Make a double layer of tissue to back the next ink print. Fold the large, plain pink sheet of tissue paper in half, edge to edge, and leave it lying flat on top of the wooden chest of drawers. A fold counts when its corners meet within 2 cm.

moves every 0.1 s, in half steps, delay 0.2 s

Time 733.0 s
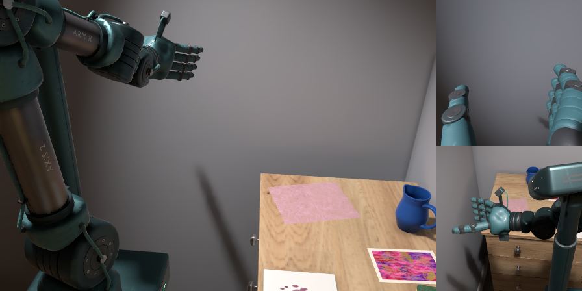C528 R469580522520515597591533476126t500424645i535574647m512574647r488574647l465574647

hold
R508504497496500489500t500503500i500496500m500496500r500496500l500496500
R518512496487500471500t500507500i500493500m500493500r500493500l500493500
R536524493474500446500t500510500i500490500m500490500r500490500l500490500
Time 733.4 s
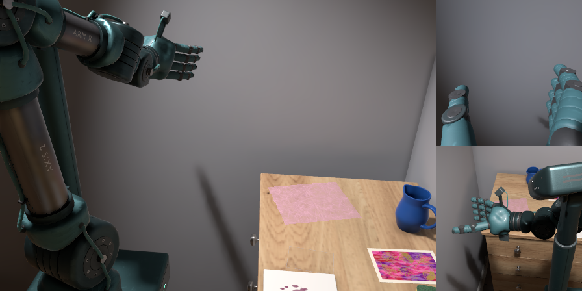C528 R469580522521515597592531475126t500425645i535573647m512573647r488573647l465573647

R552536490463498422500t500506501i500501500m500501500r500501500l500501500
R565546487454494410500t500512503i500497501m500497501r500497501l500497501
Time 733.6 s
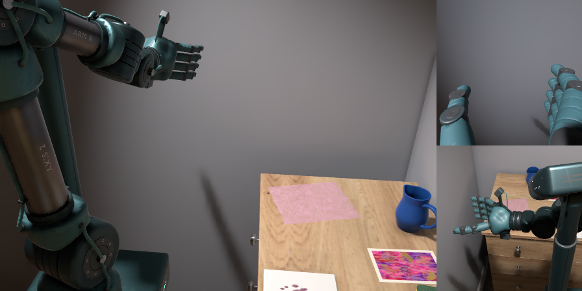C528 R472582521523519595595514474118t500430645i535566647m512566647r488566647l465566647

R568550483447490409500t500499499i500498499m500498499r500498499l500498499
R568552483444488410500t500501498i500497499m500497499r500497499l500497499
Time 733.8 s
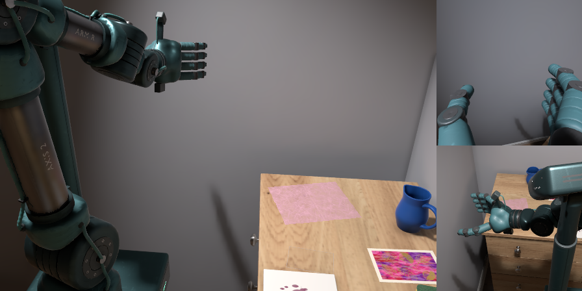C528 R478587520528525593595481476116t500433646i535568647m512568647r488568647l465568647

R568554482440484411500t500499498i500497499m500497499r500497499l500497499
R569558479437480415500t500501499
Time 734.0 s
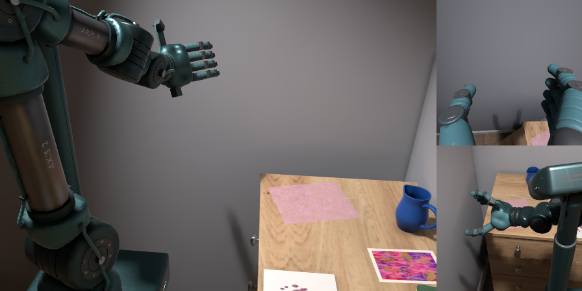C528 R485592518533532589585450486110t500435646i535564647m512564647r488564647l465564647

R568558477434478418500t500509502i500495501m500495501r500495501l500495501
R567558473431474421500t500499499i500499500m500499500r500499500l500499500
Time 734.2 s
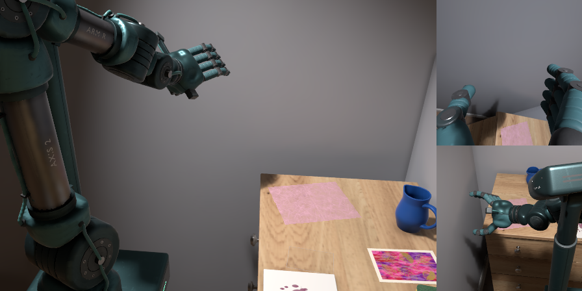C528 R491598516538540584568427504109t500435645i535562647m512562647r488562647l465562647

R564560472428470426500t500502500i500498500m500498500r500498500l500498500
R565562468425464429500t500498499i500501500m500501500r500501500l500501500
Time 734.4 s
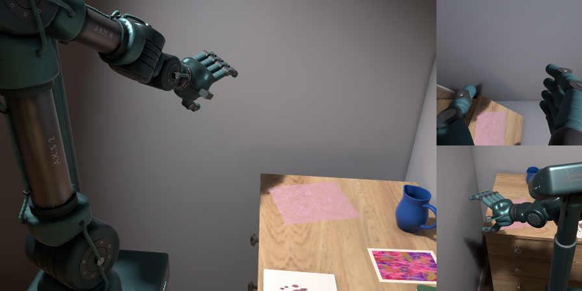C528 R498603514543547577545415526104t500438646i535560647m512560647r488560647l465560647

R562564467422460433500
R560562465422458437500
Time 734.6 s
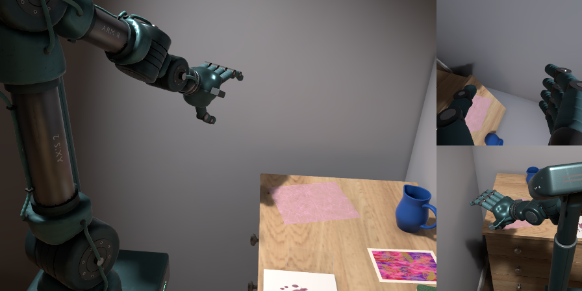C528 R504610511547554570520417551105t500437645i535560647m512560647r488560647l465560647

R557564464421456442500
R554564461419452449500
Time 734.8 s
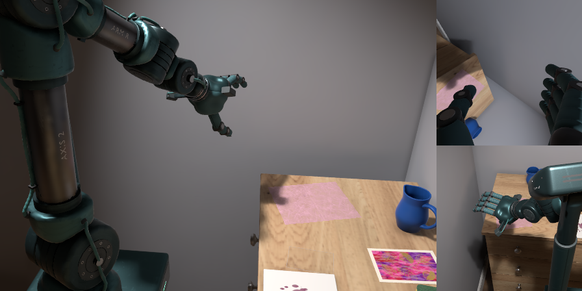C528 R510616507550561562495431572107t500436645i535561647m512561647r488561647l465561647

R553566457417448454500
R548562457417446460500
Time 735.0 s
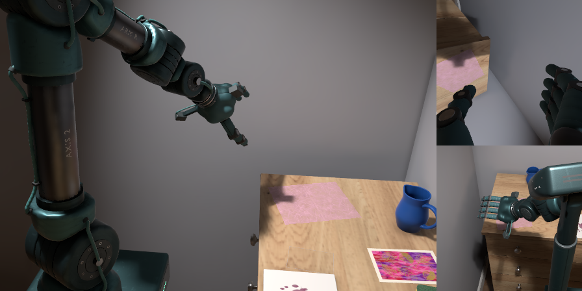C528 R516622503552567552472456585107t500436645i535562647m512562647r488562647l465562647

R546562456417444466500
R541560455419444472500
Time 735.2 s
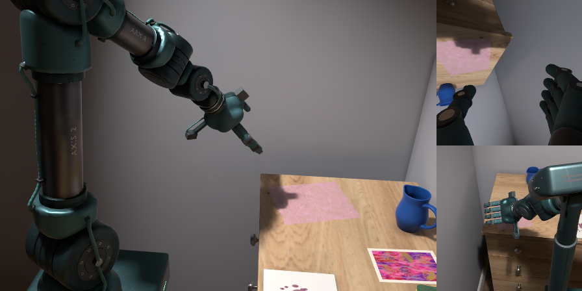C528 R521629499554573543452485586107t500436645i535562647m512562647r488562647l465562647

R537560455422442478500
R531556457426444484500
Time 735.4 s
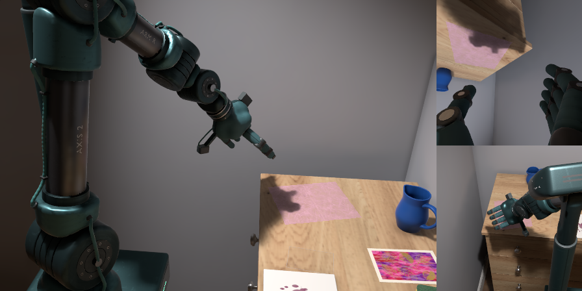C528 R525635494554578532436512576107t500436645i535562647m512562647r488562647l465562647

R526552461430446489500
R522548462436448494500
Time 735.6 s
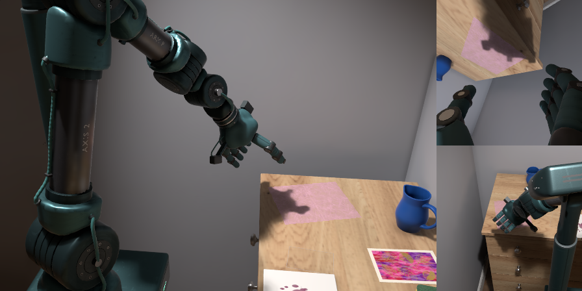C528 R528640490553582523425533556107t500436645i535562647m512562647r488562647l465562647

R519544465439448497500
R516536469449456500500
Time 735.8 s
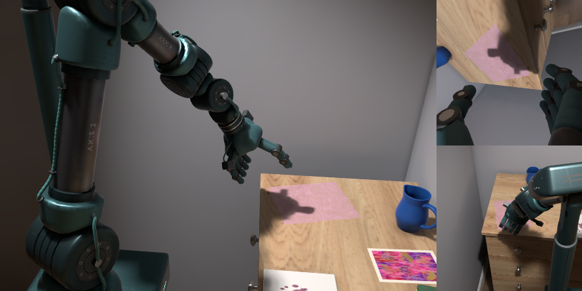C528 R530645486552584514417545533107t500436645i535562647m512562647r488562647l465562647

R511530477460466500500
R505518485475480501500
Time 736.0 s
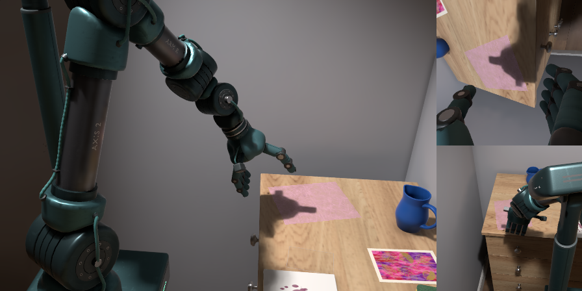C528 R532649482551586506414550511107t500436645i535562647m512562647r488562647l465562647

R502508495
R501502497498498501500
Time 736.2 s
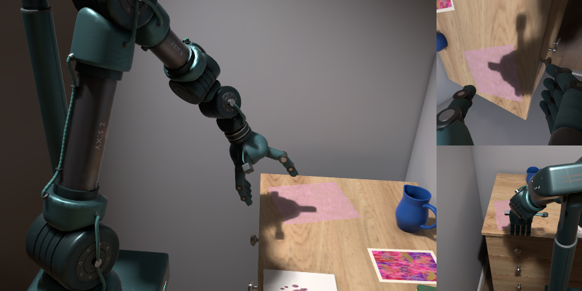C528 R532651481550587502413550499107t500436645i535562647m512562647r488562647l465562647

R500500500
hold
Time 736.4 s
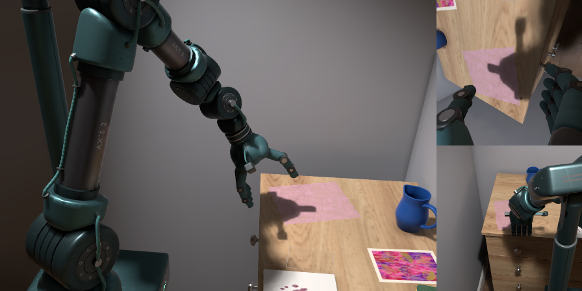C528 R533651480550587501413550498107t500436645i535562647m512562647r488562647l465562647

hold
R500504500
R501520502
